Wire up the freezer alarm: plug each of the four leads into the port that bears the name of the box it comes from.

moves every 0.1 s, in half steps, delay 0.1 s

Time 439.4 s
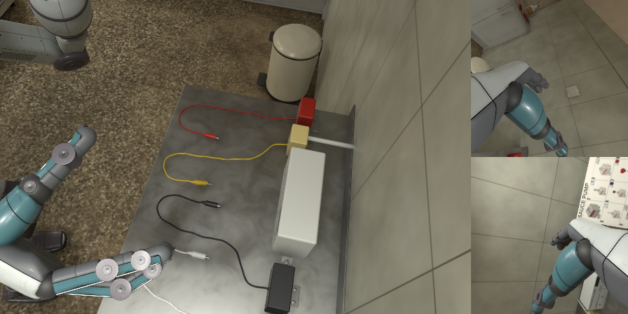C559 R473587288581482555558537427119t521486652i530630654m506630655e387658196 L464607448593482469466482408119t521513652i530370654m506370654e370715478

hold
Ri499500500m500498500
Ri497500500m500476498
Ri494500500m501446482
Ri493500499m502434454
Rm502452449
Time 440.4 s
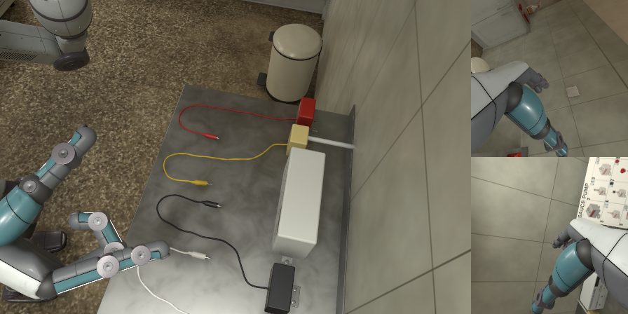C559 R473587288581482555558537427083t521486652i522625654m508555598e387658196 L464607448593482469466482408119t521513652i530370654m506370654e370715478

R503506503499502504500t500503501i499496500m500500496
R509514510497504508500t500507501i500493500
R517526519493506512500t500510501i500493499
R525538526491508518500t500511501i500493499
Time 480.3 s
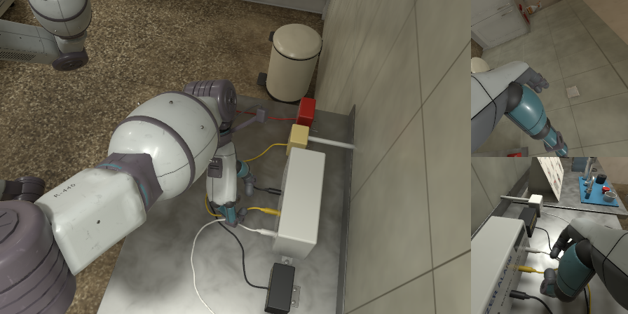C559 R513688335547589498468515406012t524535633i526582636m509555593e445597271 L463607448593482469466482408119t521513652i530370654m506370654e369715477

R447502591492502504500e516500585
R447504591492502504500e512496590
R447506591493502502500e511504591
R447510591493502502500
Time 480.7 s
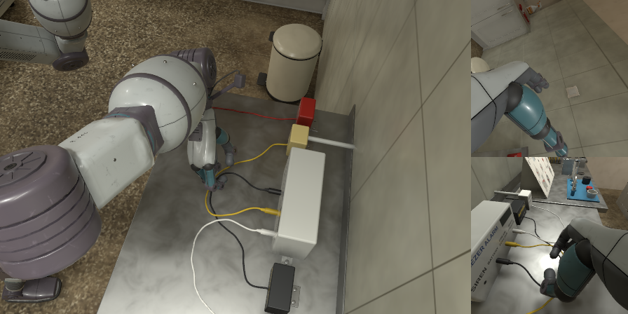C559 R501688355545589492467509406012t524535633i526582636m509555593e448597289 L464607448593482469466482408119t521513652i530370654m506370654e369715477

R450516590493502502500
R451518588493500502500
R449522588495500502500
R451520582496502500500
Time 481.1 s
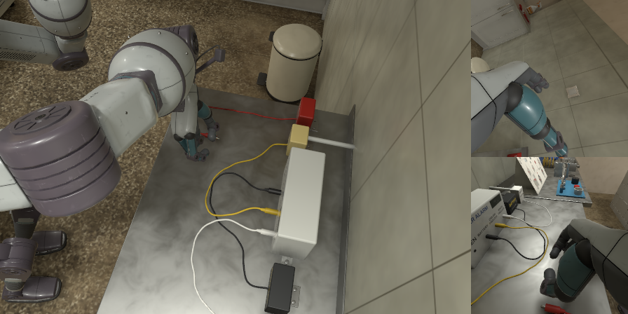C559 R490691374544589487466503406012t524535633i526582636m509555593e450600308 L464607448593482469466482408119t521513652i530370654m506370654e369715477

R456518573496502500500e493516576
R465514560
R475512546497500501500
R483508528
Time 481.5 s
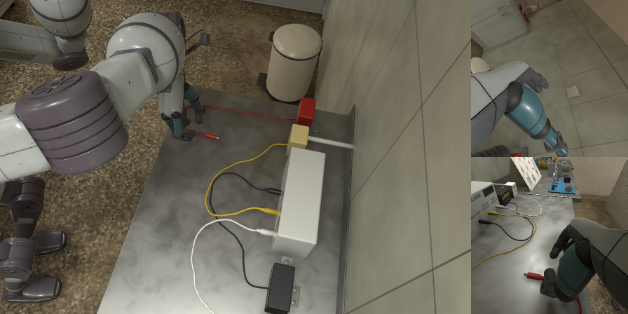C559 R481695388544588484464501407012t524535633i526582636m509555593e449604324 L463607448593482469466482408119t521513652i530370654m506370654e369715477

R493504512
hold
hold
hold
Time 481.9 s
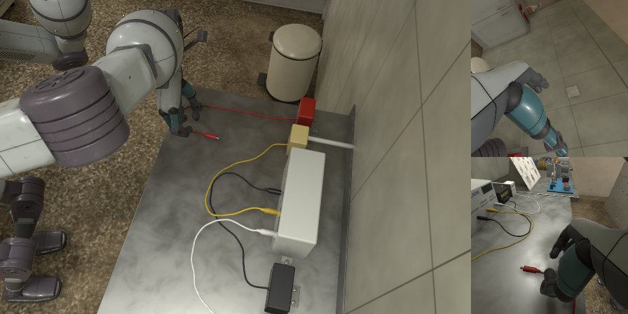C559 R480696391543588483464500407012t524535633i526582636m509555593e448606329 L464607448593482469466482408119t521513652i530370654m506370654e369715477

R510504497
R522510493
R534518489
R540522489
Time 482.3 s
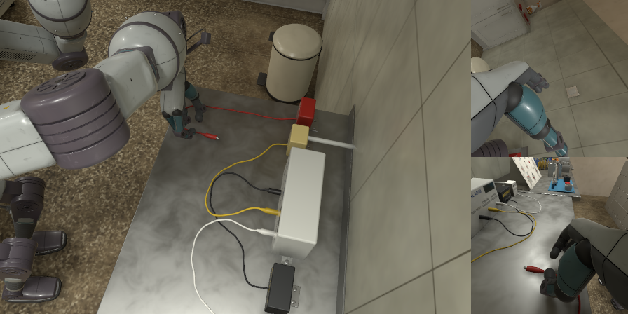C559 R483697390543589483465500406012t524535633i526582636m509555593e448607328 L463607448593482469466482408119t521513652i530370654m506370654e369715477

R538528490
R529532491501500498500
R515530495
R504522500e505526498
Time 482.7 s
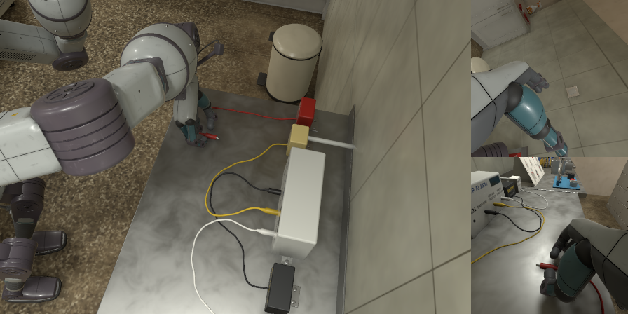C559 R490704388543589483464500407012t524535633i526582636m509555593e449611328 L464607448593482469466482408119t521513652i530370654m506370654e369715477

hold
R498504499
hold
hold
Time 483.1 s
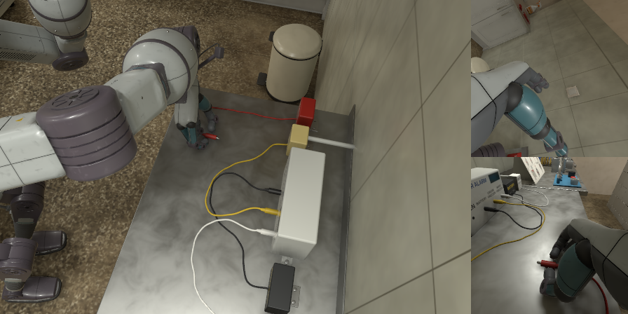C559 R490705388544588484464500407012t525535633i526581635m509555593e450614327 L463607448593482469466482408119t521513652i530370654m506370654e369715477

R503502499t499501500i500498500
Rt500504500i501495500
Rt500504500
Ri501495500
Ri500495500
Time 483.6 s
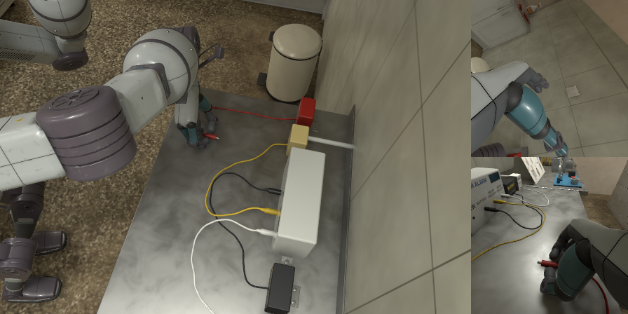C559 R490705388544588484464500407008t525538633i527577635m509555593e450614327 L463607448593482469466482408119t521513652i530370654m506370654e369715477

Rt499502500i500495500
Rt499502500i500495500
Rt499503500i500495500
Rt500504501i501495500
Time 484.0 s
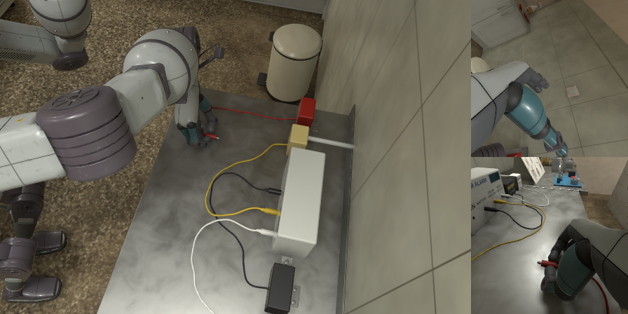C559 R490705388544588484464500407002t525540633i527572636m509555593e450614327 L463607448593482469466482408119t521513652i530370654m506370654e369715477

Rt499500500i500499499
Rt500502499i501497498m500500498
R501500498t500505497i501495496m500499496
R500488500i501494497
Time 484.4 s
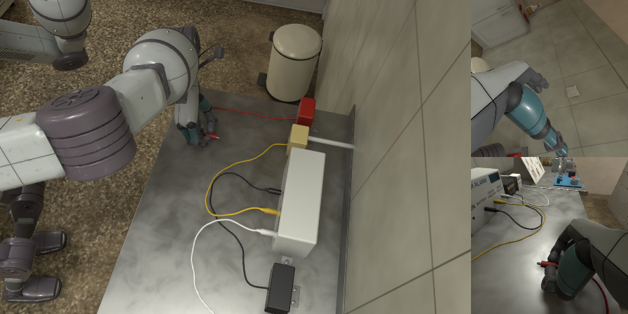C559 R490705388544588484464500407001t525541633i527570635m509555593e450614327 L463607448593482469466482408119t521513652i530370654m506370654e369715477

R500470500t500506498m500500496
R504450495t500504499i500497499m500500496
R511444487497500501500t500503499m500500496e491452495
R529456468495500502500m500500496e489446494
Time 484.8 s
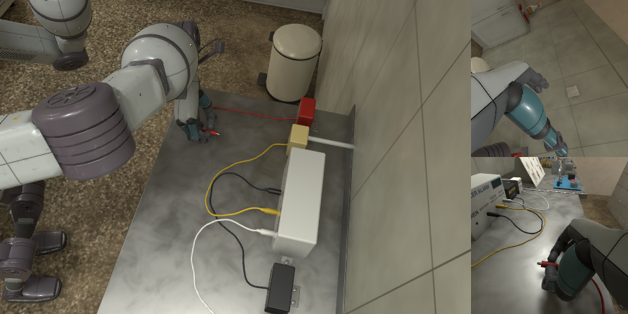C559 R491700388544588484465500407000t524542633i527569635m509554587e450611326 L464607448593482469466482408119t521513652i530370654m506370654e369715477

R545474453495498502500t501503499m500500496e494460481
R556490442495498502500
R559496438495498502500
R559500438493498502500
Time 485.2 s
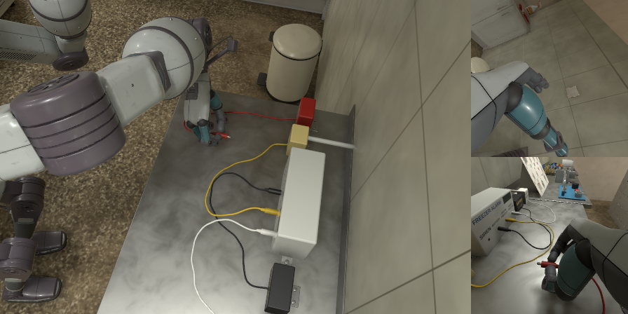C559 R499693378543588481466496406000t524542633i527569635m509554582e449603322 L463607448593482469466482408119t521513652i530370654m506370654e369715477

R558500440493498502500
R557502442493498502500t501504499m500501499
R559504445495496502500m500501498
R558510457e509524482
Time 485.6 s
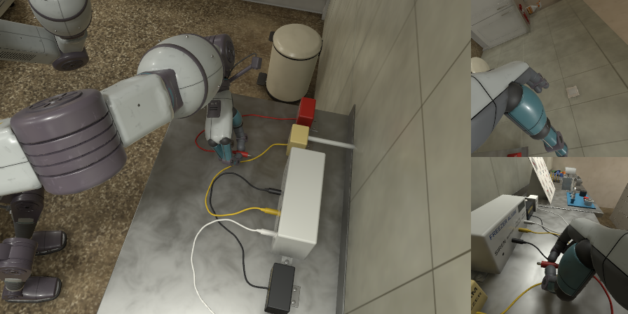C559 R512693365541588477467491406000t524542633i527569635m509554582e450604316 L463607448593482469466482408119t521513652i530370654m506370654e369715477

R555516471498500499500t501505498i501496498
R544518484i501495498m500500499
R530512494t501506498
R513506499t501507497i501494497m500501499
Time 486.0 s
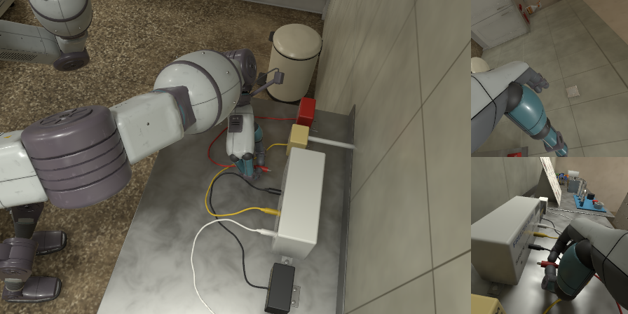C559 R523696358540588476468489406000t525542633i527569635m509555580e451609314 L464607448593482469466482408119t521513652i530370654m506370654e370715478

Rt501506497i501495497m500501499
Rt500503498i500497498
Ri500498499m500500501
R502500501
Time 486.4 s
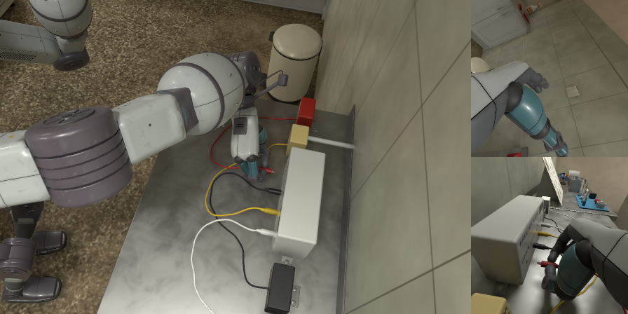C559 R525697358541588476468489406000t525542633i527569635m509556579e451610315 L463607448593482469466482408119t521513652i530370654m506370654e370715478

R507500498t501503499m500499502
R511500498
R513502499
R513502499
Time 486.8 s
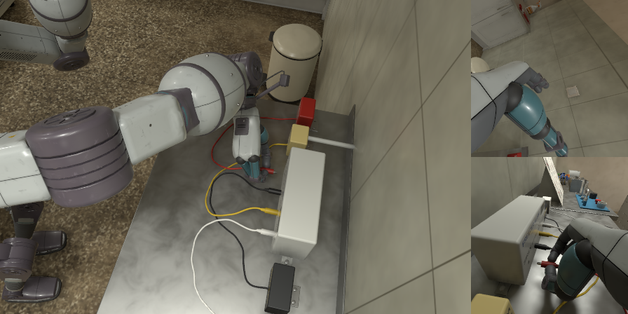C559 R526697357541588476468489406000t525542633i527569635m509555581e452610315 L463607448593482469466482408119t521513652i530370654m506370654e370715478

R511502498
R511500498
R511500498
R510500497
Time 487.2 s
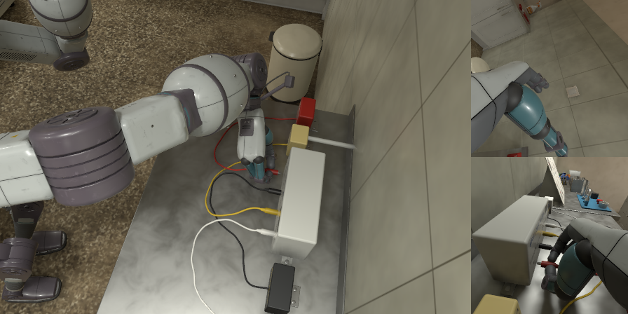C559 R529697357541588476468489406000t525542633i527569635m509555581e452612316 L464607448593482469466482408119t521513652i530370654m506370654e370715478

R509500499
R509500499
hold
R503500499
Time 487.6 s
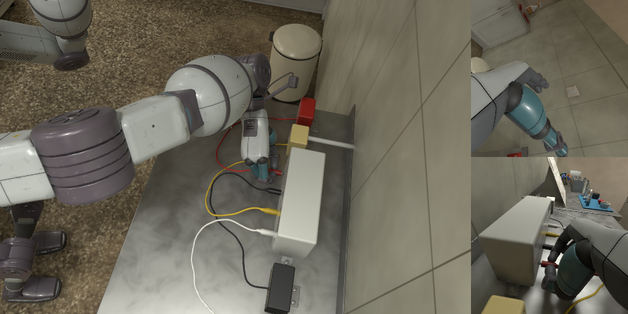C559 R531697357541588476468489406000t525542633i527569635m509555581e452612317 L463607448593482469466482408119t521513652i530370654m506370654e370715478

Rt501504498i501496498
Rt501505498m500500499
Rt501507497i501493497
Rt502513494i502488494m500500501
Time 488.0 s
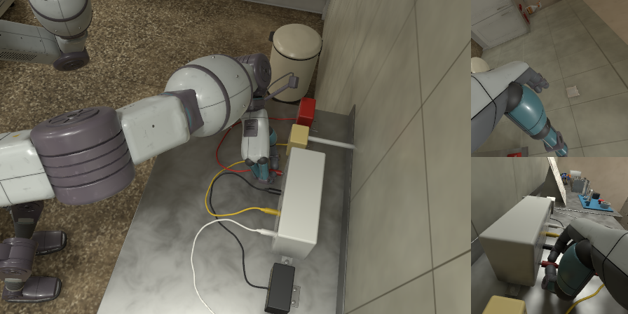C559 R531697357541588476468489406000t524542633i527569635m509555581e452612317 L463607448593482469466482408119t521513652i530370654m506370654e370715478

R503500499t503520490i504482489m500500501
Rt503521489m500500499
R503500497t503522489i504481488
Rm500501498
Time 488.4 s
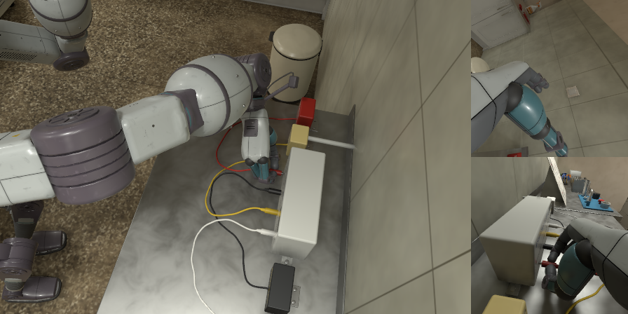C559 R531697357541588476468489406000t524543633i527568635m509555581e452612317 L463607448593482469466482408119t521513652i530370654m506370654e370715478

R506500496500500500500i504480488
R508500495
R510500495
R512500496
